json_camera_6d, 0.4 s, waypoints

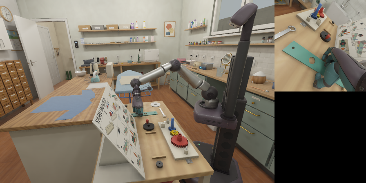R 23 170 934, 3 94 33, 13 33 -94, 31, tips 16 15 107, 16 79 108, 6 44 74, -10 40 66, -21 39 59. Base. Camera 469, -4 -94 -33
{"arm": {"position": [0.023, 0.170, 0.934], "rotation": [0.991, -0.074, 0.107, 0.126, 0.327, -0.937], "gripper": 0.031, "thumb": [0.016, 0.015, 0.107], "index": [0.016, 0.079, 0.108], "middle": [0.006, 0.044, 0.074], "ring": [-0.010, 0.040, 0.066], "little": [-0.021, 0.039, 0.059]}, "base": [0.000, 0.000, 0.000]}

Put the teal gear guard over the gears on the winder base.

{"arm": {"position": [0.023, 0.170, 0.933], "rotation": [0.991, -0.076, 0.107, 0.127, 0.325, -0.937], "gripper": 0.024, "thumb": [0.017, 0.019, 0.106], "index": [0.017, 0.074, 0.108], "middle": [0.006, 0.043, 0.074], "ring": [-0.010, 0.040, 0.065], "little": [-0.021, 0.039, 0.059]}, "base": [0.000, 0.000, 0.000]}
